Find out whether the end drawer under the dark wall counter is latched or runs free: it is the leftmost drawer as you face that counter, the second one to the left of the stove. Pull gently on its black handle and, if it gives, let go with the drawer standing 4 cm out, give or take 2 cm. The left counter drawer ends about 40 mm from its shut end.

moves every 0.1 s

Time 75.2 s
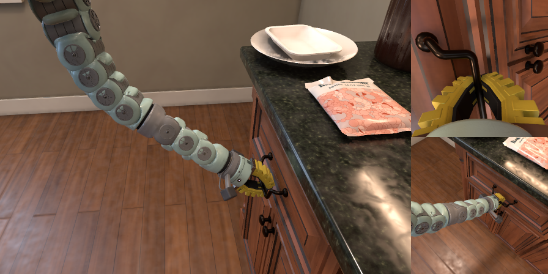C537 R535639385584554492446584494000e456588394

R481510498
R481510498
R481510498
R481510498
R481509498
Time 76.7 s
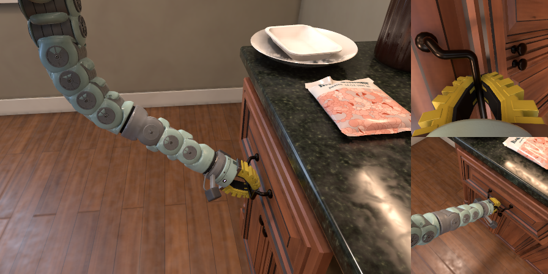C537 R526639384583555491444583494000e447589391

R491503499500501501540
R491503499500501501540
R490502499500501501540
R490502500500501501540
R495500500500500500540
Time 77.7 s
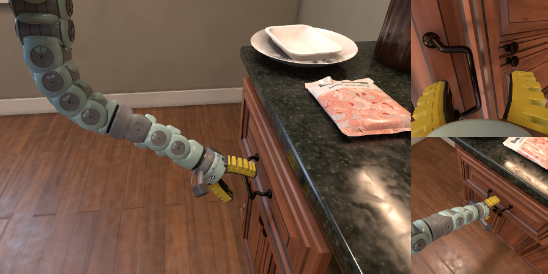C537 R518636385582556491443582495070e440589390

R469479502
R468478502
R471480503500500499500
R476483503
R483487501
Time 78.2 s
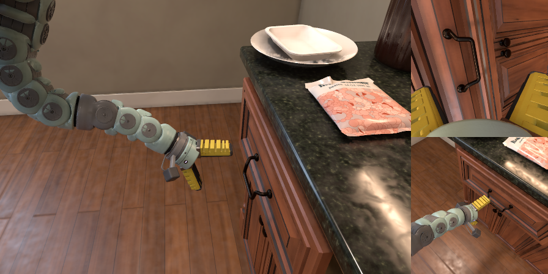C537 R503626386582556491443582495087e423584386

R489492500
R495496500
hold
R500500500
hold
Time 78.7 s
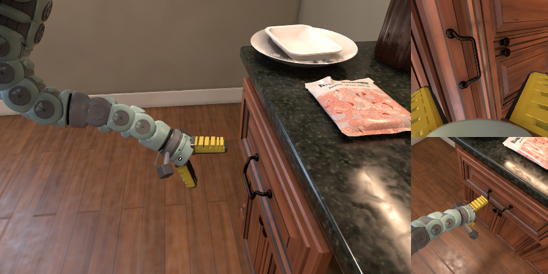C537 R502625386582556491444582495087e419583386

hold
hold
hold
hold
hold
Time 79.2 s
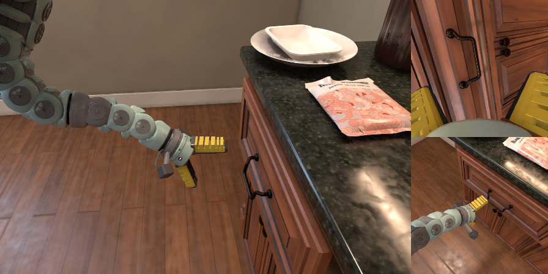C537 R502625386582556491444582495087e420583386

hold
hold
hold
hold
hold
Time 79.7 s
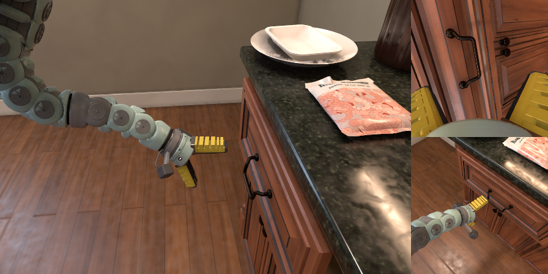C537 R502625386582556491444582495087e420583386

hold
hold
hold
hold
hold
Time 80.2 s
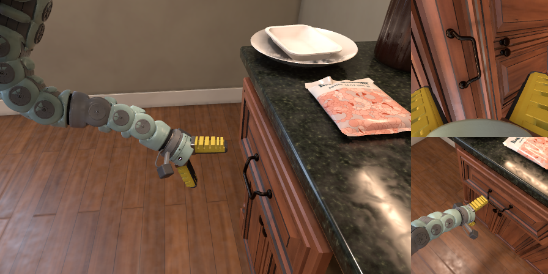C537 R502625386582556491444582495087e420583386

done
